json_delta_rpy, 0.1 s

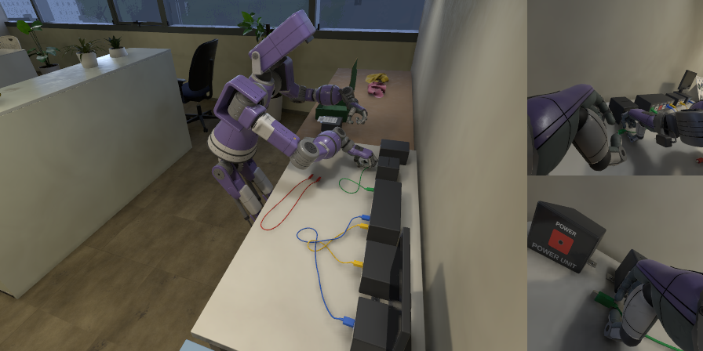R 561 75 4, 31 2 -95, 95 -11 31, 7, tips 17 31 107, 18 63 108, 6 43 74, -10 40 66. L 463 244 142, -11 -79 -60, -94 29 -21, 9, tips 18 -30 106, 18 -64 108, 6 -44 74, -10 -40 66. Base. Camera 577 -1213 817, -33 75 -57, 93 37 -6

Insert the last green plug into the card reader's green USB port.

{"right": {"position": {"x": 1.2, "y": -0.1, "z": 0.2}, "grip": 0.00, "index": {"index_x": 0.0, "index_y": -1.2, "index_z": 0.2}}}
